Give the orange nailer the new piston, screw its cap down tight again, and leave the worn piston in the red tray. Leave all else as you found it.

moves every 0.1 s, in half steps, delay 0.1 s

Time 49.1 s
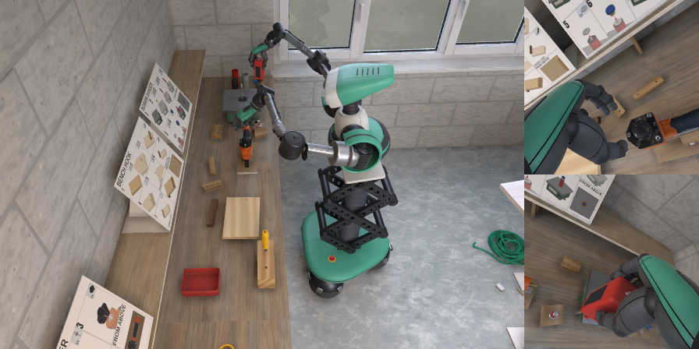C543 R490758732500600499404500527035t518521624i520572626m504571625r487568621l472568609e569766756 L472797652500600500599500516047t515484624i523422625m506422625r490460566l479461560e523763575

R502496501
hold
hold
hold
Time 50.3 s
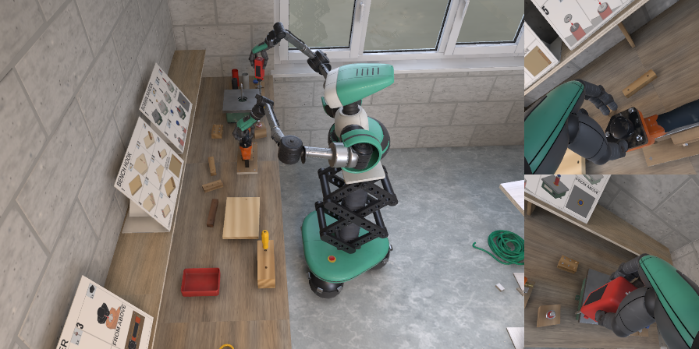C543 R490758733499600500404499528035t518521624i520572626m504571625r487568621l472568609e569766757 L471814654500600500599500516047t515484624i523422625m506422625r490460566l479461560e522771576

L501516498e500500500
hold
hold
L502500501
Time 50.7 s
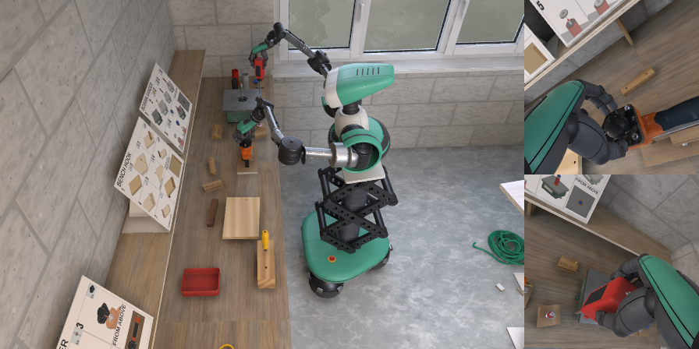C543 R490758733499600500404499528035t518521624i520572626m504571625r487568621l472568609e569766757 L471816654500600500599500516047t515484624i523422625m506422625r490460566l479461560e522771575

hold
Lt500495500i500505500m500505500
hold
Lm500505500
Lt500497500i500504500m500505500
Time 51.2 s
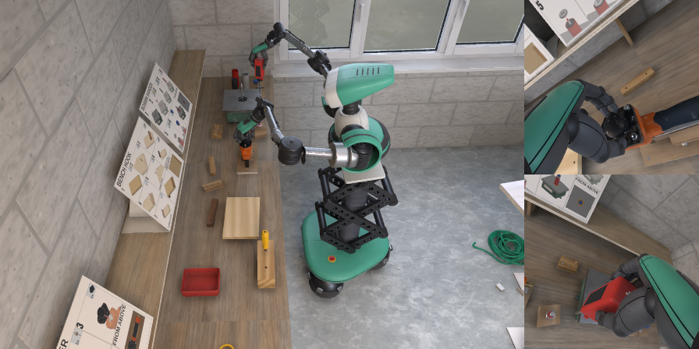C543 R490758733499600500404499528035t518521624i520572626m504571625r487568621l472568609e569766757 L471817654500600500599500516039t515480624i523427625m506426625r490460566l479461560e522771576

Lt500497500i500504500m500504500
Lt500497500i500504500m500505500
Lt500496500i500504500m500505500
Lt500501500i500504500m500500501
Lt500499500i500499500m500501500
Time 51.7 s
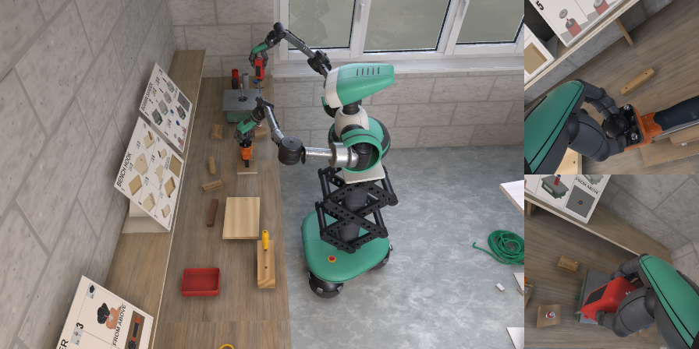C543 R490758733499600500404499528035t518521624i520572626m504571625r487568621l472568609e569766757 L471817654500600500599500516032t515479624i523431625m506432626r490460566l479461560e522771576

Lt501489498i500504499m500506498r500500499l500500499
Lt502477495i499509498m500511496r500500497l501500497
Li499510498
Lt501479494i499511497m499512495r500500497l501499497
Lt501479494r500500497l501500497
Lr500500497
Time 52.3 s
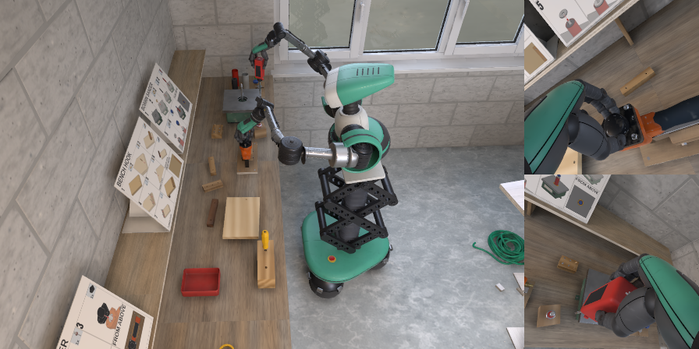C543 R490758733499600500404499528035t518521624i520572626m504571625r487568621l472568609e569766757 L471817654500600500599500516028t515476624i524432625m507432625r490460563l479461557e522771576

Lm500512496r500500497l500500498
hold
L501498498r500499497l500500498
L501492498
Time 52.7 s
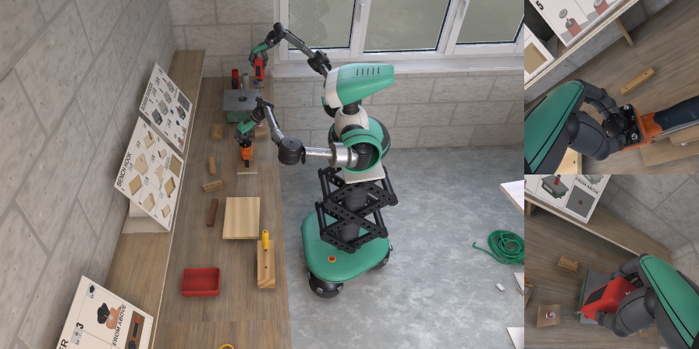C543 R490758733499600500404499528035t518521624i520572626m504571625r487568621l472568609e569766757 L471817654500600500599500516028t515476624i524433625m506433625r490460559l479460553e522771576

L501488498l500499498
L500486500r499499498
hold
L502494501
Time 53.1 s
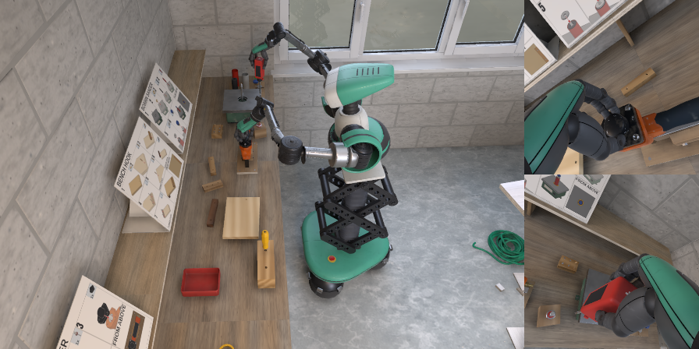C543 R490758733499600500404499528035t518521624i520572626m504571625r487568621l472568609e569766757 L471815654500600500599500516028t515476624i524433625m506433625r490459557l479459552e522770576

L501494498t502477493i498511497r500498499l500499499
Lt503474492i498512497m499514495
L501494498t503471490i498514496m499515494
hold
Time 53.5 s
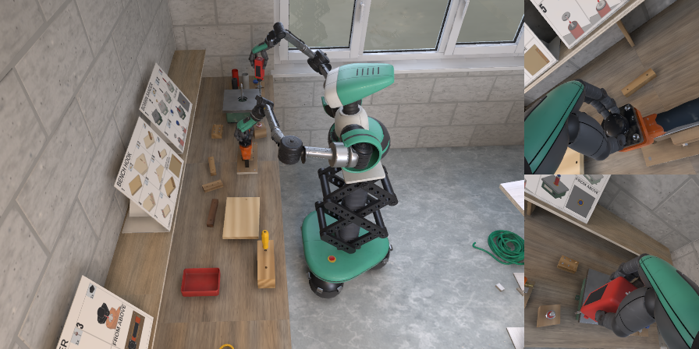C543 R490758733499600500404499528035t518521624i520572626m504571625r487568621l472568609e569766757 L471814654500600500599500516028t515476624i524433625m506433625r490457556l478458551e522770576

L502494501t503471490
L502492501
L501486498
L501472498
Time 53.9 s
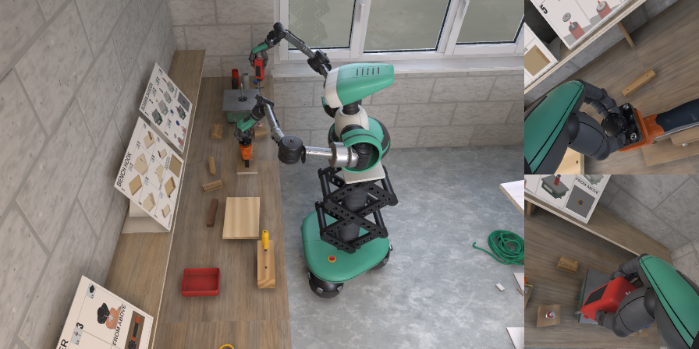C543 R490758733499600500404499528035t518521624i520572626m504571625r487568621l472568609e569766757 L471813654500600500599500516026t516474624i524434625m506433625r490457556l478458551e522770576

L505456498
L530454500500502500500t501472490m500516493
L559464500
L588480502e504482484
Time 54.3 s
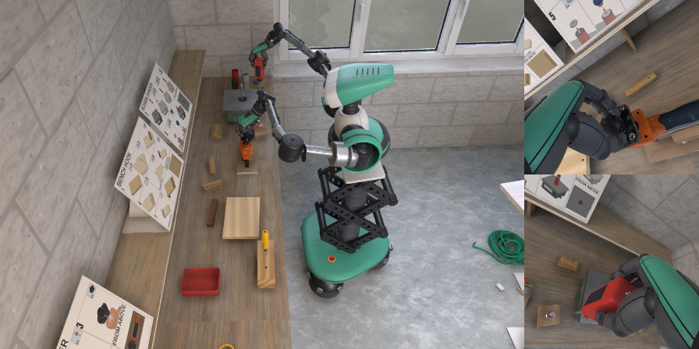C543 R490758733499600500404499528035t518521624i520572626m504571625r487568621l472568609e569766757 L474806654500600500599500515025t517474624i524437624m506433625r490457556l478458551e523767575

Rt503541484m501488496r501494498 L604492502e503488486
L608510502t499472490i498509497e502492492
L599528502e505482496
L565564501e501496498
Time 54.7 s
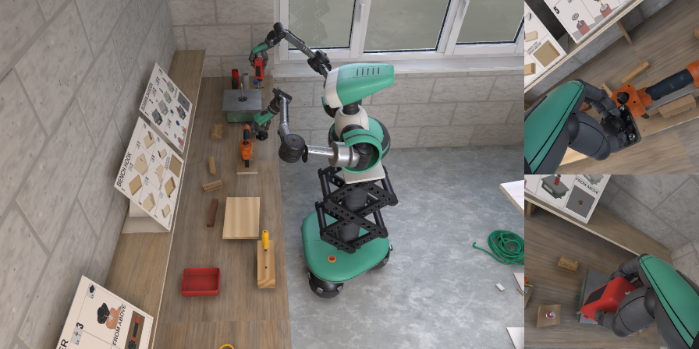C543 R490758733499600500404499528035t519521624i520572626m504571625r487568621l472568609e569766757 L494806655499600500599501515025t517474624i524437624m506433625r490457556l478458551e523765572

L530594500e495522504
L507614499e490550506
L500614500e491556504
L500614500e493564505
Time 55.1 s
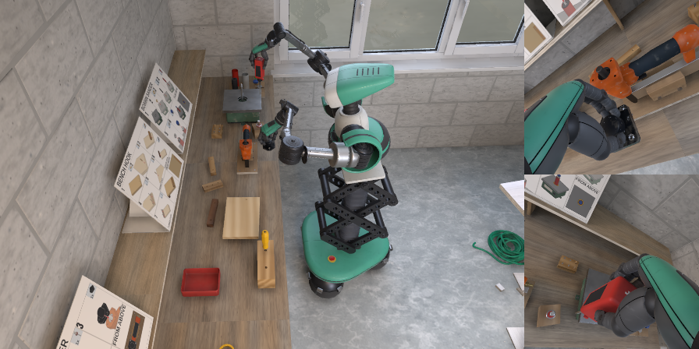C543 R490758733499600500404499528035t519521624i520572626m504571625r487568621l472568609e569766757 L500825655500600500599500515025t516474624i523437624m506432625r490457556l478458551e523768573

L502612501e495562509
L503604499e497554510
L501594498e500544509
L500570500
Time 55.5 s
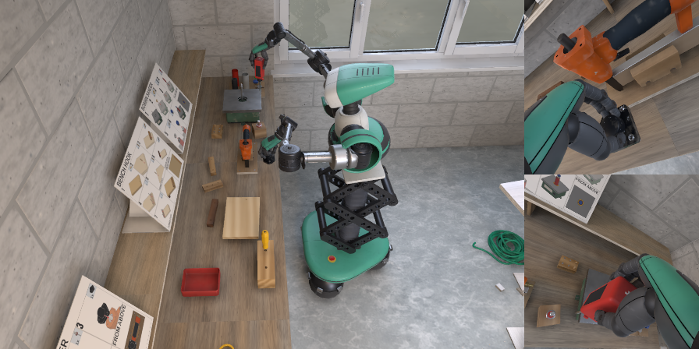C543 R490758733499600500404499528035t519521624i520572626m504571625r487568621l472568609e569766757 L500847655500600500599500515025t516474624i523437624m506432625r490457556l478458551e522780574

L500542500
L503518499
Lt499472490m500517493
hold
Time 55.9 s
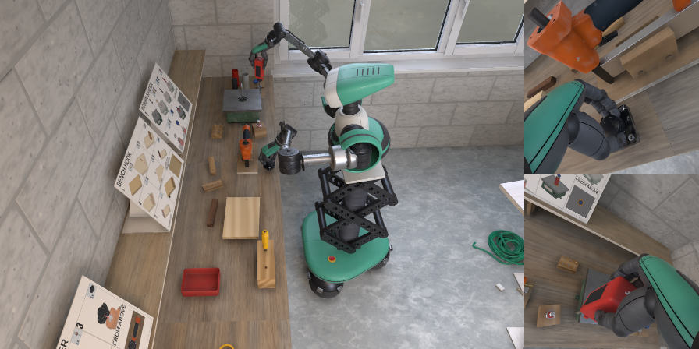C543 R490758733499600500404499528035t519521624i520572626m504571625r487568621l472568609e569766757 L500855655500600500599500515025t516474624i523437624m506432625r490457556l478458551e522785575

hold
hold
hold
Rt501541484i500477493r500495499 L499506502
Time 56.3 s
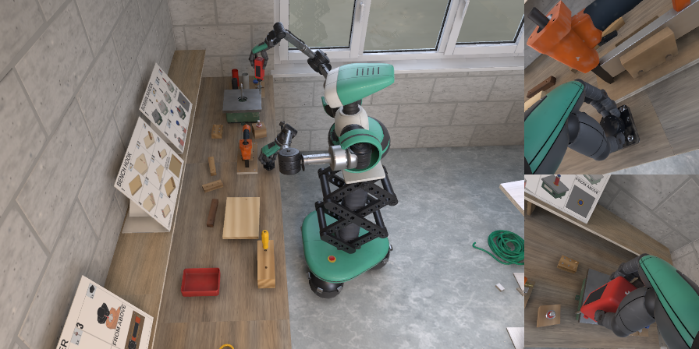C543 R490758733499600500404499528035t519521624i520572626m504571625r487568621l472568609e569766757 L500855655500600500599500515025t515474624i523437624m506432625r490457556l478458551e522785575

L498514504
L499520506
L499520506
L499522506
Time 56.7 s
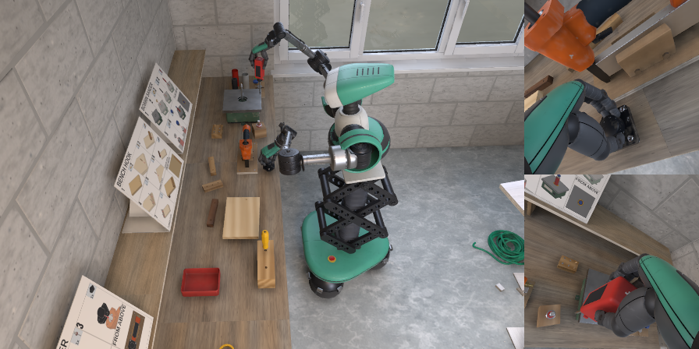C543 R490758733499600500404499528035t519521624i521572626m504571625r487567621l472568609e569766757 L500858656500600500599500515025t515474624i523437624m506432625r490457556l478458551e522786576

L498518504
L499510502
hold
hold
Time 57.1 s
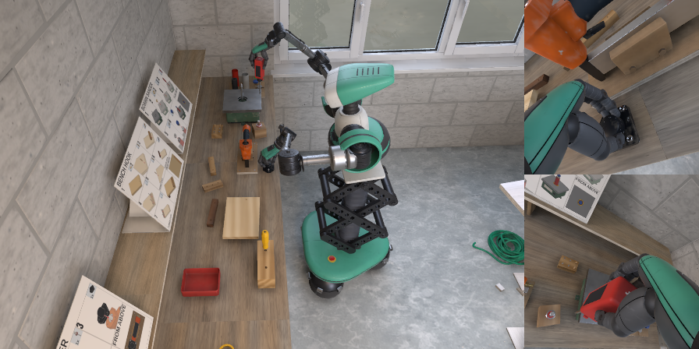C543 R490758733499600500404499528035t519521624i521572626m504571625r487567621l472568609e569766757 L499861656500600500599500515025t514474624i523437624m506432625r490457556l478458551e522789578

hold
Lt500486496i499504499m500509497
Lt501500500i500500501m500501500
Lt500501500i500499500m500499500
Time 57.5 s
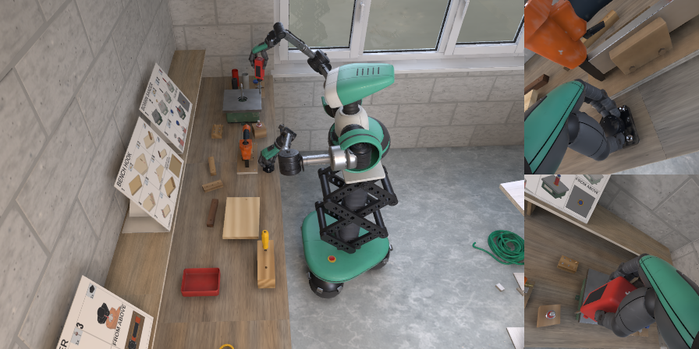C543 R490758733499600500404499528035t519521624i521572626m504571625r487567621l472568609e569766757 L499861656500600500599500515026t514475624i523436625m506431626r490457556l478458551e522789578

Lt500501500i500498500m500499500
Lt500501500m500498500
Lt500502500i500497500m500497500
Lt500507500i500492500m500492500r500502504l500501503
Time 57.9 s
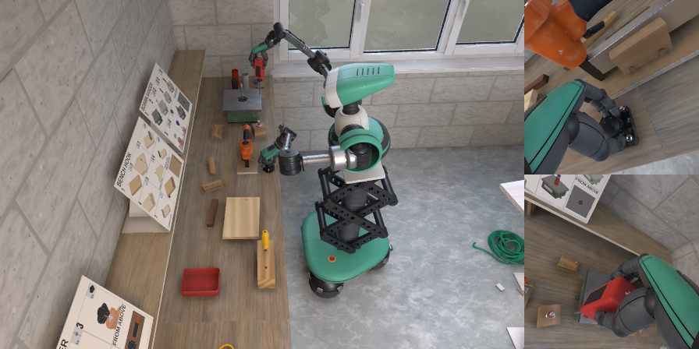C543 R490758733499600500404499528035t519521624i521572626m504571625r487567621l472568609e569766757 L500861656500600500599500515031t515478624i523434625m506429626r490457556l478458551e522789578

Lt500506500i500491501
Lt500504500m500497500r500502507l501502506
Lt501500500i500497500l501501503
Lt500499500
